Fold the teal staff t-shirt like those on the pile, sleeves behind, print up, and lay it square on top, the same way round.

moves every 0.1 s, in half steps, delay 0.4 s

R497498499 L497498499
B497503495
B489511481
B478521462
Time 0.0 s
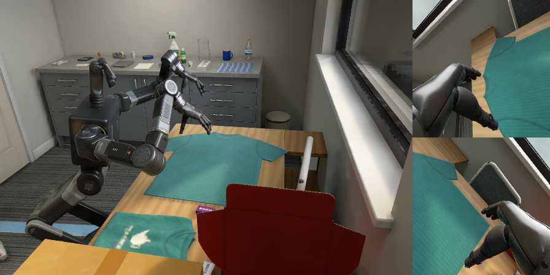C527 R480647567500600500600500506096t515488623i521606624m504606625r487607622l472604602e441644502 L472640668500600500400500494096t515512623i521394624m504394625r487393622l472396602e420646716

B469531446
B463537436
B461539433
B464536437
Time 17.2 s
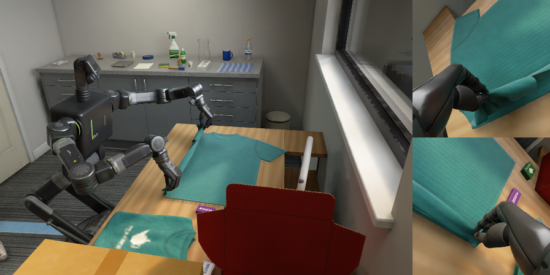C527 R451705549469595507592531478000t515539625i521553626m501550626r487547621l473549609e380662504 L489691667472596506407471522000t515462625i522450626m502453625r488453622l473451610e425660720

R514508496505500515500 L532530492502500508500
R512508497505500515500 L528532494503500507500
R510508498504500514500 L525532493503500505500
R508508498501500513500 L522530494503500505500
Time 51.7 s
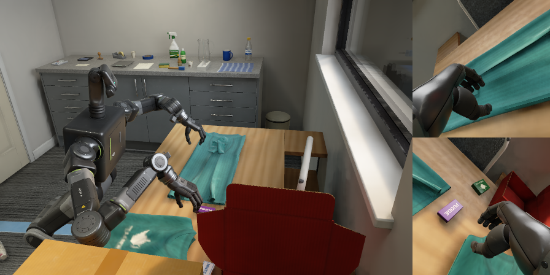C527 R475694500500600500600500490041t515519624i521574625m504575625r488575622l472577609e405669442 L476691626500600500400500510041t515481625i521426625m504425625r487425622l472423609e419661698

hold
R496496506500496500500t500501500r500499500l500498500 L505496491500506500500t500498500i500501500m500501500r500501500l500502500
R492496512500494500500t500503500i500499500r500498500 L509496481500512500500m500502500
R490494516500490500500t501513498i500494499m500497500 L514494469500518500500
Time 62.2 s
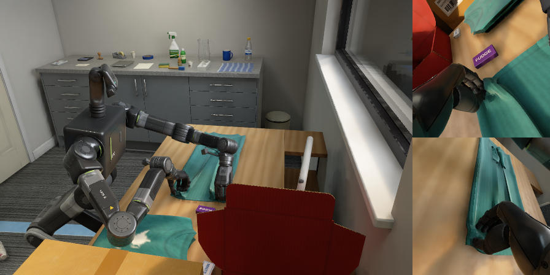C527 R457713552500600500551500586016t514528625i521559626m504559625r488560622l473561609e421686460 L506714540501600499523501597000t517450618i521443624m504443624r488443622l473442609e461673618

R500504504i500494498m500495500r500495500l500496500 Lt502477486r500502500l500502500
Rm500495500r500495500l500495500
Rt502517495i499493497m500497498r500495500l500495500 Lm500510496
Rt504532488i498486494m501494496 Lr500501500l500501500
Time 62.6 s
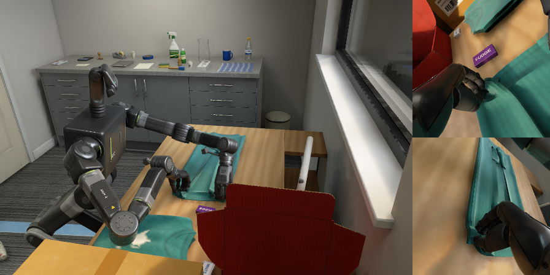C527 R458713553500600500551500586007t514530625i521552626m504553625r488554622l472556609e422686461 L506714540500600499523501597000t518450619i526445624m505444624r488447622l473445609e461673618

Rt507543479i497479490m501491494 Li494518492
Rt507540480i497479489 Lt502476486
R501504502i497478489m501489494 Lm500510495r500501500
Rt507539480i497477488m502488494 Lt503488493i495508496m500505498r500502500l500501500
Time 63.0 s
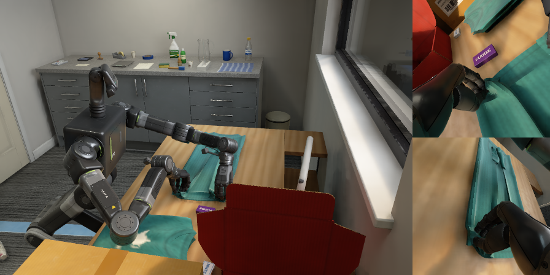C527 R458714554500600500551500586002t513532624i521549625m504549625r488548622l472550609e422686462 L506714540500600499523501597000t518451619i525446624m505445624r488448622l473447609e461673618

Ll500502500
L499500503t503491495m501504499
R498504501t508537480i497475487m503488494 Li496508496
L499500503
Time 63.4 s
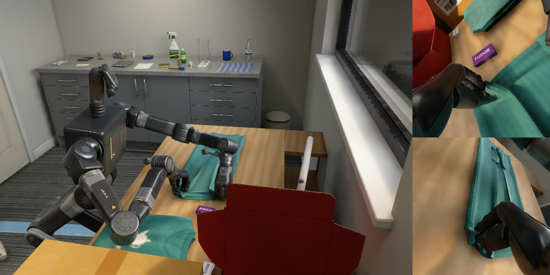C527 R458714554500600500551500586000t513537624i522550626m505550625r488547622l472549609e422686462 L506715540500600500523500597000t516437613i524456621m504452621r488449622l472447609e461674618

Lt503491494i496509496
Rm500487493 Lr500501500
Lm500505498
Lt504491494i498511494
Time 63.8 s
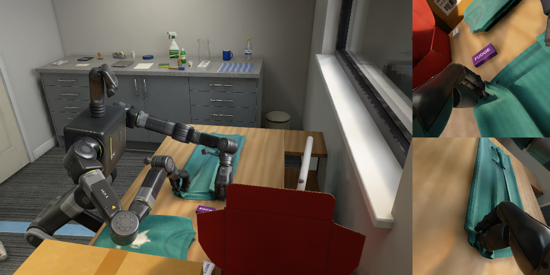C527 R458714554500600500551500586000t513539623i521550626m504549625r488547622l472549609e422686461 L506715540501600500523500597000t517436613i524455621m505452622r488451622l472449609e461674618

Li498512494
R499500503 L501498502l500501500
R499494503 L502492504
R500486504500502500500 L501482506
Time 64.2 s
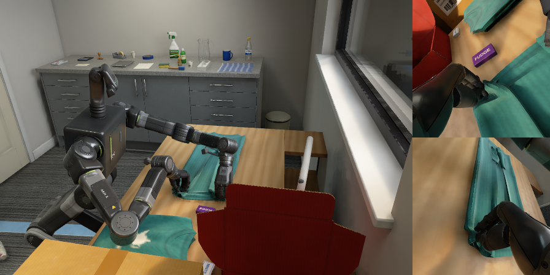C527 R458714554500600500551500586000t512539623i521550626m503549625r488547622l472549609e422686461 L506715541500600500523500597000t515436613i521454622m504452622r488452622l472449609e461674618

R499474507 L502470508
R498466510 L502462508
R498462510 L502458510
R498466510 L501464511
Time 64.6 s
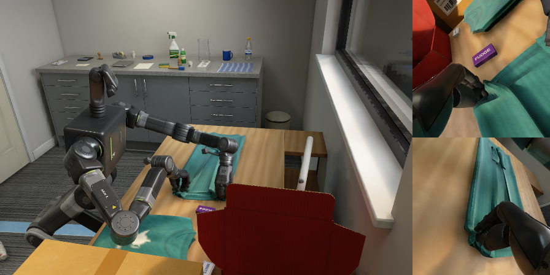C527 R458713554500600500552500586000t512540623i521550626m503549626r488547622l472549609e423686462 L507714541500600500523500597000t514436613i521454622m504452622r488452622l472450609e462673618

R499478507
L497490503
hold
Lt505494496i499510495m501504498r500497500l500497500
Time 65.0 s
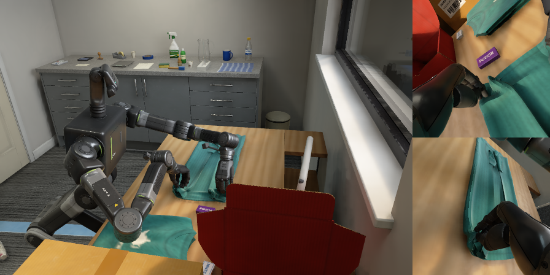C527 R458707555500600500552500585000t512540623i521550626m503549626r488547622l472549609e426684463 L507707542501600500523500597000t514436613i521454622m504452622r488452622l472450609e463670619

Lt503501501i500506496m500502499
Lt502505504i501503497m499500500l500497500
Lt501516509i502493500m499492501r499491501l498492501
Lt498536513i503478503m498479503r499479501l499480502
Lt497544513i502468503m499474503r500476500l500480501
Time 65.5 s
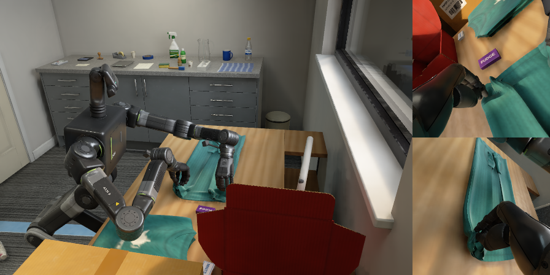C527 R458706555500600500552500585000t512540623i521550626m503549626r488547622l472549609e427683464 L507706543500600500523500597000t513436613i520454622m504451623r488450622l472449609e463670620

Lt498541510i502471503m500476502r501485499l501484500
Lt501527502i500483501m501486500r501490499l501489498
Lt502512499i498494500m501494500l501493499
Lm501498500
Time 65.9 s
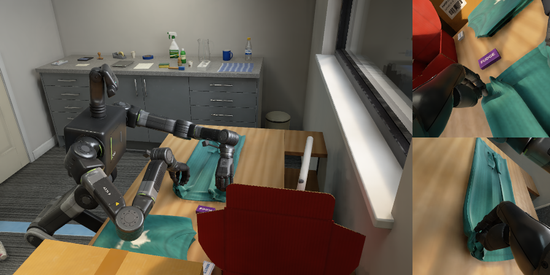C527 R458706555500600500552500585000t512540623i521550626m503549626r488547622l472549609e427683464 L507706543500600500523500597000t514440616i523450621m502446623r487440623l471439610e463670620

Lt501502499i498500501
Lt501500499
hold
hold
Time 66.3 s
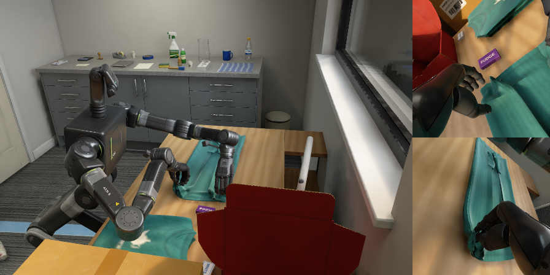C527 R458706555500600500552500585000t512540623i521550626m503549626r488547622l472549609e427683464 L507706543500600500523500597048t513484626i524421624m503421625r488422622l472421609e463670620

Lt501499499i499501500m501501500
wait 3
L497500503
hold
hold
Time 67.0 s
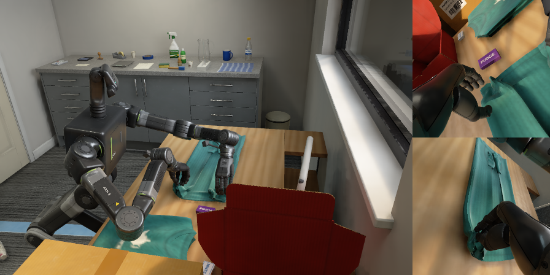C527 R458706555500600500552500585000t512540623i521550626m503549626r488547622l472549609e427683464 L507706543500600500523500597048t515484624i521421625m504422625r488421622l472419609e463670620

L498498501
hold
L498500501
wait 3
L496498502
hold
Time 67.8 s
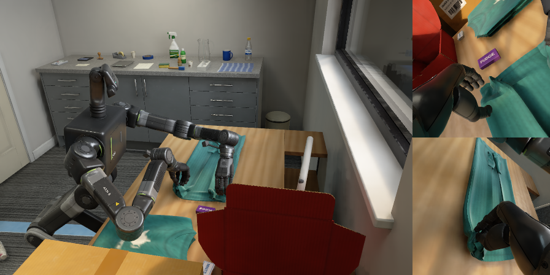C527 R458706555500600500552500585000t512540623i521550626m503549626r488547622l472549609e427683464 L507706543500600500523500597048t515484624i521422625m504422625r488421622l472419609e463670620

hold
L499500503
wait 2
L496498502
hold
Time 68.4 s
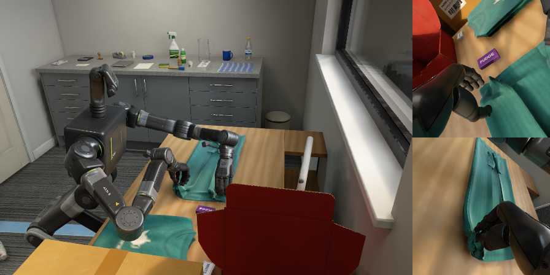C527 R458706555500600500552500585000t512540623i521550626m503549626r488547622l472549609e427683464 L507707543500600500523500597048t515484624i521422625m504422625r488421622l472419609e462670620

hold
L499498503
hold
hold
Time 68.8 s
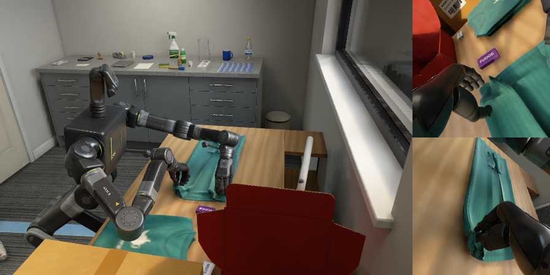C527 R458706555500600500552500585000t512540623i521550626m503549626r488547622l472549609e427683464 L507707543500600500523500597048t515484624i521422625m504422625r488421622l472419609e462671620

hold
L498500501
L498504501
L498508501
L497510503
L497510503501500502500
L499510503
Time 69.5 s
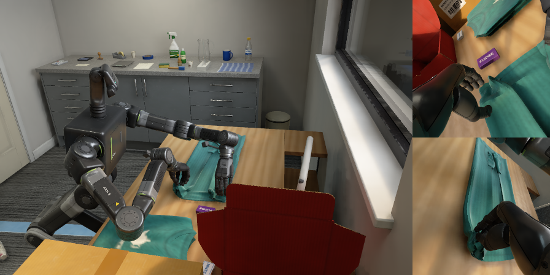C527 R458706555500600500552500585000t512540623i521550626m503549626r488547622l472549609e427683464 L507707543500600500523500597048t515484624i521422625m504422625r488421622l472419609e462671620

L498510501
L497510499
L496510502
L498510501
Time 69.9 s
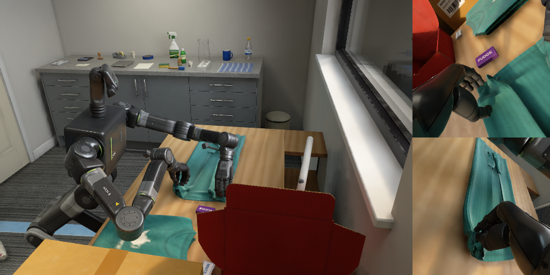C527 R458706555500600500552500585000t512540623i521550626m503549626r488547622l472549609e427683464 L507709543500600500523500597048t515484624i521422625m504422625r488421622l472419609e462672620

L499510503
L498510501
L498510501
L498510501
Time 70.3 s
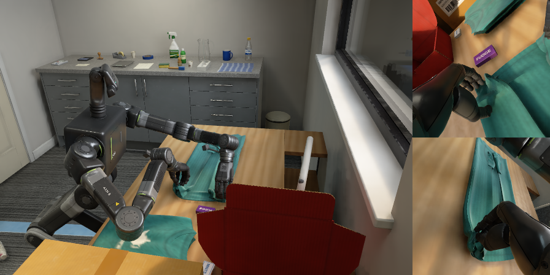C527 R458706555500600500552500585000t512540623i521550626m503549626r488547622l472549609e427683464 L507712543499600500523500597048t515484624i521422625m504422625r488421622l472419609e462673620

L499510503
L499496503i500500501
Lt500500501m499499501
hold
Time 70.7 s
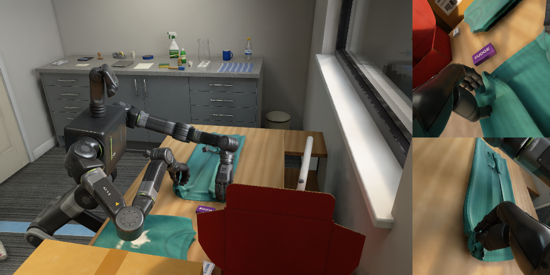C527 R458706555500600500552500585000t512540623i521550626m503549626r488547622l472549609e427683464 L507714543500600500523500597048t515484624i521422625m504422625r488421622l472419609e461674619

hold
hold
Lm500499500
hold
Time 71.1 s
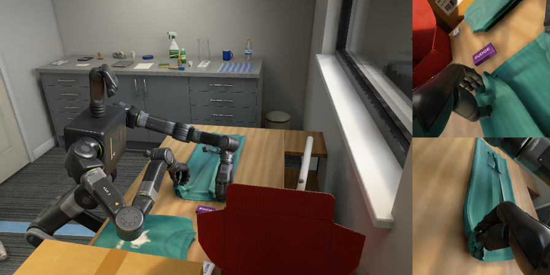C527 R458706555500600500552500585000t512540623i521550626m503549626r488547622l472549609e427683464 L507713543499600500523500597048t515484625i521422626m504422625r488421622l472419609e461673619

Lt500501499
L496500502
L496502502i500500499
hold
L499502503
L499502503m501499500
hold
L498504501t500500501
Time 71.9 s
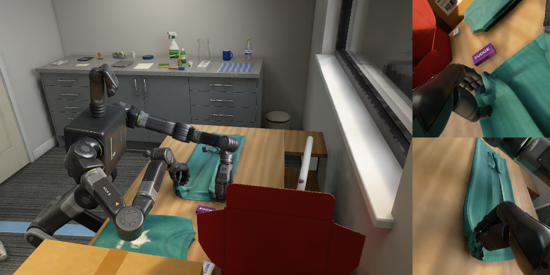C527 R458706555500600500552500585000t512540623i521550626m503549626r488547622l472549609e427683464 L507714543500600500523500597049t515485624i521421625m504422625r488421622l472419609e461674619

hold
Li500501501
Lm500499501
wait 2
Lt500499500i500502500m499500501r500501500l500499500
L497504503t500494500i500506500m500505500r500505500l500504500
L498504505m500505500
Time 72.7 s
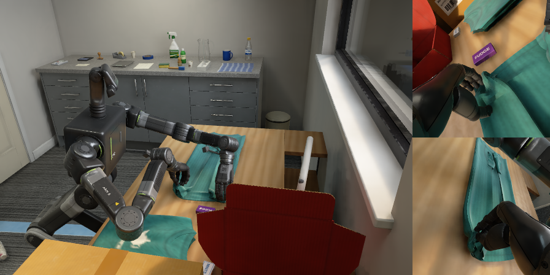C527 R458706555500600500552500585000t512540623i521550626m503549626r488547622l472549609e427683464 L507714543500600500523500597048t515485625i521422626m504422625r488421622l472419609e461674619

L499504507i500506500m500505500r500505500
L500504509t500495500i500506500m500505500r500505500l500504500
L500504509t500494500i500507500m500505500r500505500l500504500
L500504509i500507500m500505500r500505500l500504500
L500504509t500493499i500507499m500505500r500506500l500504500
L500504509t500493499i500508499m500505500r500506500l500505500
